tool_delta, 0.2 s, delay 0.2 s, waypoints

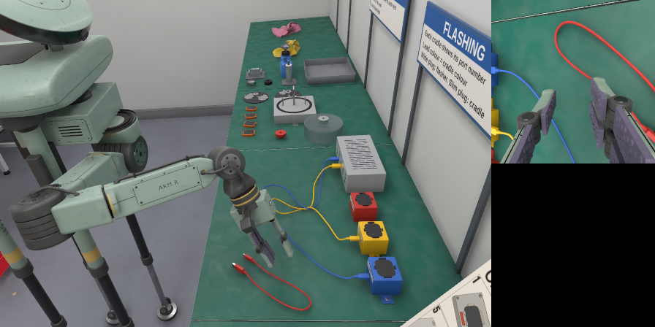R 14 648 569, 40 88 -26, -91 42 3, 35. Base. Camera 1525, -5 57 82, 100 9 0

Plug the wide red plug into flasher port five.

R499543474486487446500 B500500500
